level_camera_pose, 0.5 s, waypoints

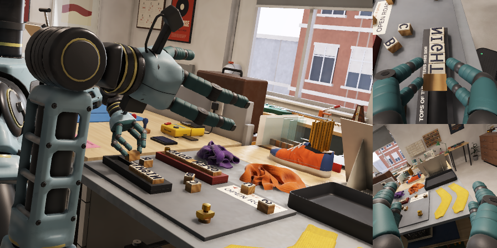R 36 60 610, 74 12 67, 59 37 -72, 112, tips 19 -66 131, 19 66 131, -19 66 131, -19 -66 131. L -123 354 1322, 52 67 -53, -79 12 -61, 33, tips 19 25 131, 19 -25 131, -19 -26 131, -19 26 131. Base. Camera 458, 2 19 98, 99 -13 0
R509515403574512567559537428112t500500500i500500500m500500500r500500500 L469588581552567447421512439033t500500500i500500500m500500500r500500500 B500500500

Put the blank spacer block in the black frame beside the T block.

R509515402574512567559537428112 L469589581551568447421512439033i500500499m500511498r500489498
